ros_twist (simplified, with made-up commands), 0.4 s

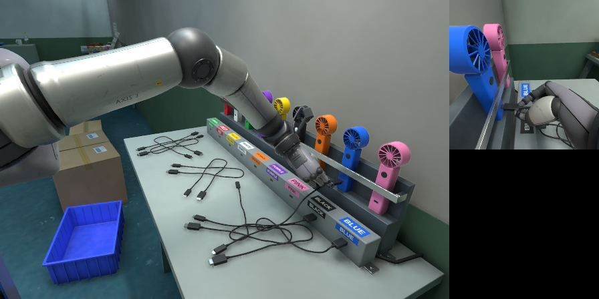R 661 -211 922, 69 -25 -68, -43 -90 -12, 0, tips 12 33 104, 13 50 105, 5 38 53, -8 37 47. Base. Camera 170 -573 1269, 45 78 -43, 87 -49 1

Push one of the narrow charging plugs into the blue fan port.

twist: {linear: {x: 0.010, y: -0.005, z: 0.000}, angular: {x: -0.05, y: -0.01, z: 0.00}}
gripper: {position: 0.000}
thumb: {thumb_x: 0.000, thumb_y: 0.000, thumb_z: 0.000}
index: {index_x: 0.000, index_y: 0.000, index_z: 0.000}
middle: {middle_x: 0.000, middle_y: 0.000, middle_z: 0.000}
ring: {ring_x: 0.000, ring_y: 0.000, ring_z: 0.000}
cmd_vel: {linear: {x: 0.000, y: 0.000}, angular: {z: 0.000}}
